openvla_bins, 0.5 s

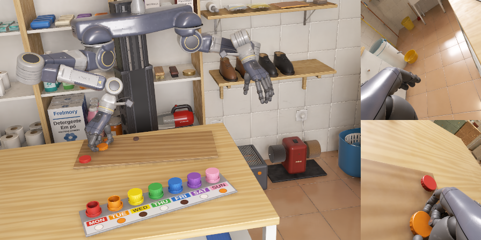R -291 108 1507, 6 91 40, -58 36 -73, 23, tips 16 20 106, 17 73 107, 6 44 72, -10 40 64, -21 40 58. L 292 -94 1597, 7 91 41, -46 -33 82, 96, tips 15 12 123, 21 -106 124, 4 -106 125, -13 -107 122, -28 -104 102. Base. Camera 691, -7 -91 -40

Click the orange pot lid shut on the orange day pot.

132 110 98 127 109 118 20 128 130 127 128 127 128 128 128 124 128 128 125 128 128 125 128 128 128 128 128 128 255 128 128 128 128 128 128 128 128 128 128 128 128 128 128 128 128 128 128
